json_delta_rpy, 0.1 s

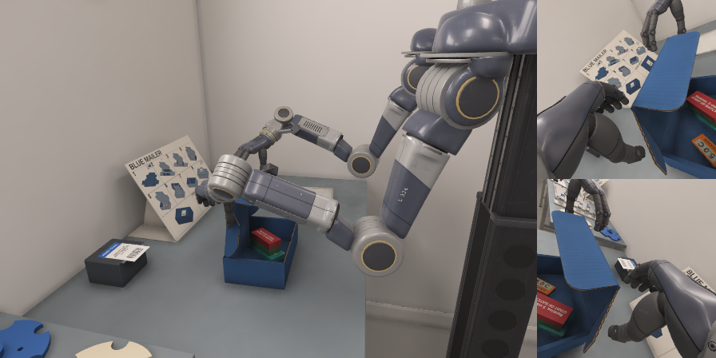R 573 -125 1020, 11 34 -94, 56 75 34, 73, tips 15 3 124, 21 91 125, 4 91 125, -13 91 122, -28 93 108. L 556 135 1017, 15 -32 -93, -65 68 -34, 73, tips 15 -3 124, 21 -91 125, 4 -91 125, -13 -92 122, -27 -93 108. Base. Camera 225 850 1388, 26 -90 -35, -96 -27 -3

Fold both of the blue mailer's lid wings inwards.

{"right": {"position": {"x": -6.1, "y": 7.3, "z": -3.6}, "rotation": {"roll": 2.1, "pitch": 0.3, "yaw": -3.5}}, "left": {"position": {"x": -5.1, "y": -6.5, "z": -4.3}, "rotation": {"roll": -2.0, "pitch": -0.3, "yaw": 3.4}}}
